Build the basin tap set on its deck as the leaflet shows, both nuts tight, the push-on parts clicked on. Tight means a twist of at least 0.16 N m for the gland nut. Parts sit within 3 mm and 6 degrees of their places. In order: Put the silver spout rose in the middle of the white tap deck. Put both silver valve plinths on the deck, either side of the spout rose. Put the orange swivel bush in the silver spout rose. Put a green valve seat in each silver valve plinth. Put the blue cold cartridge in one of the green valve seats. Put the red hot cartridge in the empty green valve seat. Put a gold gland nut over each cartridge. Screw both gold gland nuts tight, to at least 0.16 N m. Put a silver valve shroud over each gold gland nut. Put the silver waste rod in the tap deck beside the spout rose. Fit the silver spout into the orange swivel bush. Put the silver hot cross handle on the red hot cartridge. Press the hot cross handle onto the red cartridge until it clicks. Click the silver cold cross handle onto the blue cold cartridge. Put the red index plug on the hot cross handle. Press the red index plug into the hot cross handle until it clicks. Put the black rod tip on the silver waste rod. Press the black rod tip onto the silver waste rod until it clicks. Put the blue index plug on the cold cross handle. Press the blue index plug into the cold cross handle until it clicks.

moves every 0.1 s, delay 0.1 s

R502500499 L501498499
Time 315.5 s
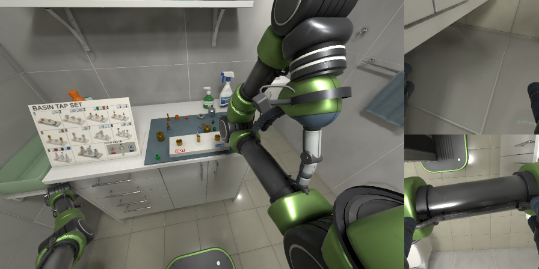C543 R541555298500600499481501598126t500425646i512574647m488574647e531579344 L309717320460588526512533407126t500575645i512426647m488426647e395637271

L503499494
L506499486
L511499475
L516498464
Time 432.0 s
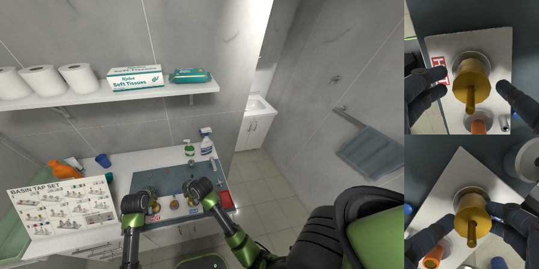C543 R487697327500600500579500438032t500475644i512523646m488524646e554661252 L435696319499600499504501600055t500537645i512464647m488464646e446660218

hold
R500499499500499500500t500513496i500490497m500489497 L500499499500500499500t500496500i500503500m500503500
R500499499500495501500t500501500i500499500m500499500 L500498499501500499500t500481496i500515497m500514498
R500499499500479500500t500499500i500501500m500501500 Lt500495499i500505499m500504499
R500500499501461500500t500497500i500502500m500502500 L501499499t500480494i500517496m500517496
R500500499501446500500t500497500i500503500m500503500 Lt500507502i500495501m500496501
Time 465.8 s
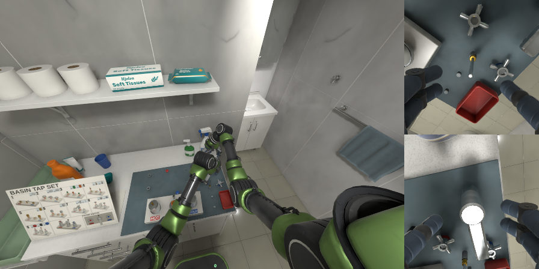C544 R517687395504600500600496508066t500457645i512541647m488541646e544641311 L514683352496600497576505565066t500542645i512459647m488459646e464651269

L497516499t500495500i500505500m500505500
L498517499t500495500i500505500m500505500
L499517499t500495500i500505500m500505500
L499517499t500495500i500505500m500505500
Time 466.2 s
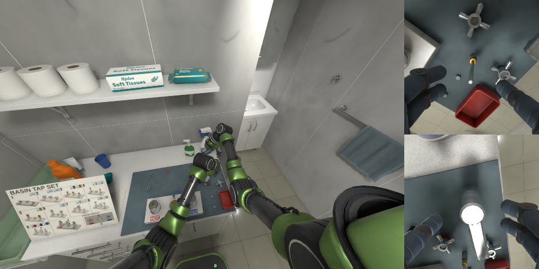C544 R517687395504600500600496508066t500457645i512541647m488541646e544641311 L514687352497600497576505565056t500537645i512464647m488464647e463652268

L499518499t500495500i500505500m500505500
L499518498t500495500i500505500m500505500
L499518498t500495500i500506500m500505500
L500517498t500495500i500506500m500505500
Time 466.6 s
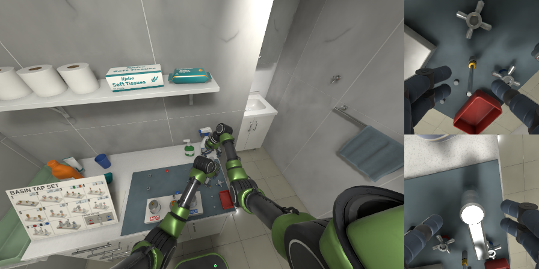C544 R517687395504600500600496508066t500457645i512541647m488541646e544641311 L514693352497600497576505565044t500531645i512469647m488470647e463652267

L500517499t500495500i500506500m500505500
L500517499t500495500i500506500m500505500
L499518499t500495500i500506500m500505500
L499517499t500495500i500506500m500505500
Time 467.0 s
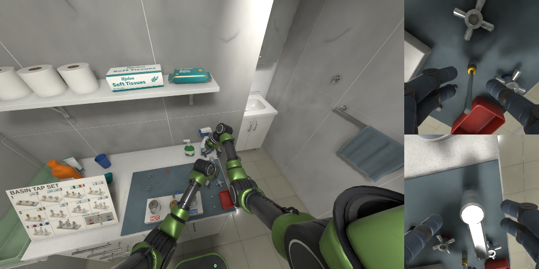C543 R517687395504600500600496508066t500457645i512541647m488541646e544641311 L514699352497600497576505565032t500525645i512476647m488475647e462653266

L499517499t500495500i500506500m500505500
L499517499t500495500i500506500m500505500
L499515498t500495500i500506500m500505500
L500511498t500495500i500506500m500505500
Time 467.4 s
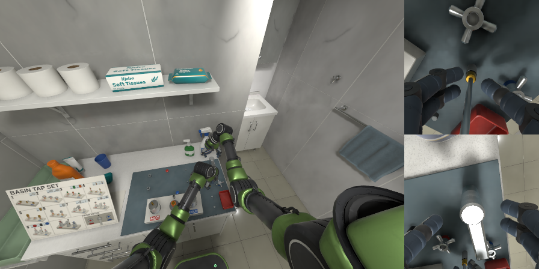C544 R517687395504600500600496508066t500457645i512541647m488541646e544641311 L514706352497600497576505565018t500518645i512484647m488482647e462653265

L500507498t500495500i500506500m500505500
Lt500495500i500506500m500505500
Lt500495500i500506500m500505500
Lt500495500i500506499m500505500
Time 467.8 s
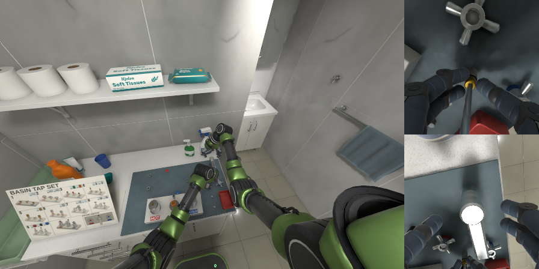C544 R517687395504600500600496508066t500457645i512541647m488541646e544641311 L514708352497600497576505565008t500513645i512490647m488487647e462653265

L499499499t500501500i500501499m500505500
Lm500505500
Lm500503500
L499498499t500494498i500505499m500502499
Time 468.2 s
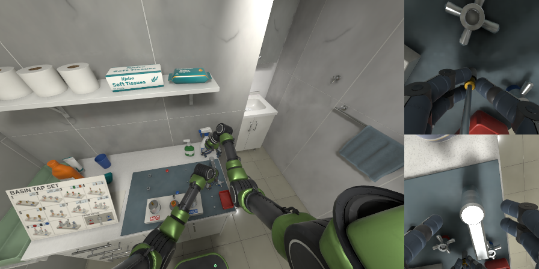C544 R517687395504600500600496508066t500457645i512541647m488541646e544641311 L514708352497600497576504565005t500513646i512491647m488491647e462653265

L499492499t500490497i500507498m500503498
L499483499i500506498
L498471498t500493498i500506498
L493461497m500504498
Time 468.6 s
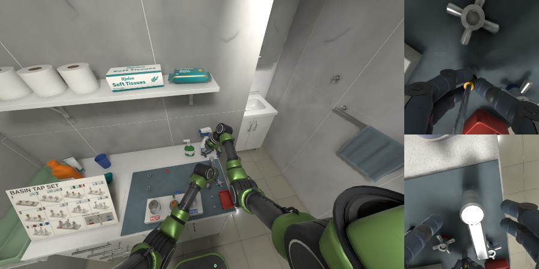C544 R517687394504600500600496508066t500457645i512541647m488541646e544641311 L514705352497600497576504565001t500510645i512493647m488492647e462653265

L480457492500502500500
L465457487500503500500
L450465482500504500500
L442474479500504500500t500493497i500507497m500505498
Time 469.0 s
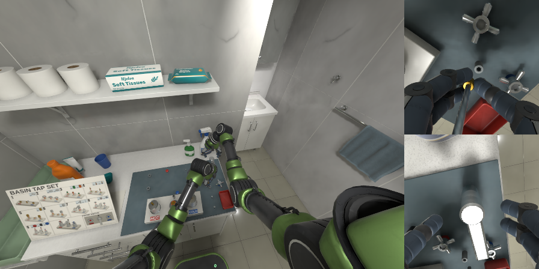C544 R517687394504600500600496508066t500457645i512541647m488541646e544641311 L507692350497600497577504564001t500510645i512493647m488492646e458655262

L436484477499505501500t500492497
L434490476499505501500t500492496m500506497
L434496476499505501500
L434500476500505500500
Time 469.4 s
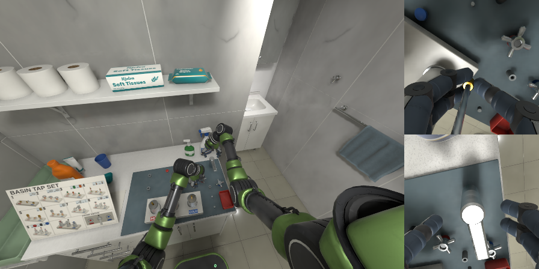C543 R517687395504600500600496508066t500457645i512541647m488541646e544641311 L488687343497600497580504560000t500509645i512493647m488492646e451658254

L435504476500504500500
L437507477500504500500
L448511480500504501500
L461513485t500495498i500505498m500504499
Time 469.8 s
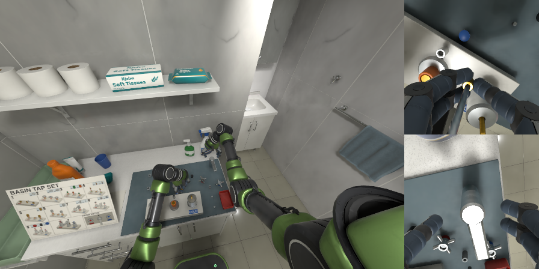C543 R517687395504600500600496508066t500457645i512541647m488541646e544641311 L469688337497600497582504557000t500509645i512493647m488492646e446660247

L477511491i500506498
hold
R501499499
hold
